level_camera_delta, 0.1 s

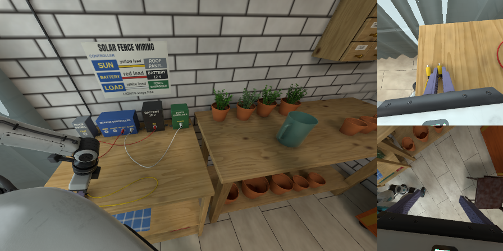R 558 232 -96, 0 100 0, 87 0 -50, 128. L -436 536 236, -44 89 -13, -28 0 96, 13. Base. Head 30 38. Camera 1354, 0 61 79, 100 0 0

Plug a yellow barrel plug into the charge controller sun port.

L499497501500500500488 B500500500 E499500
